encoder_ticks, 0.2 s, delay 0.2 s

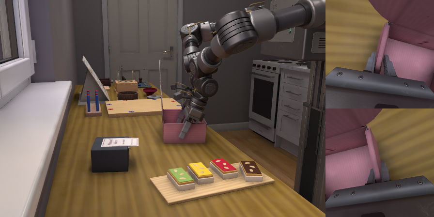R joints 77 15 -115 98 -62 -39 -2, 518 -128 825, 39 -4 -92, -11 -99 0, 9. L joints 78 14 -116 95 -52 -36 -19, 544 95 836, 41 -7 -91, -9 -100 4, 23. Torso joints 815. Camera 741 1196 1206, -11 -97 -23, -99 11 0
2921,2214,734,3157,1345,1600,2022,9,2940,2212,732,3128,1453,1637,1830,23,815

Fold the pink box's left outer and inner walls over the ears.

2920,2212,730,3160,1345,1588,2021,4,2943,2147,715,3086,1337,1619,1892,15,815
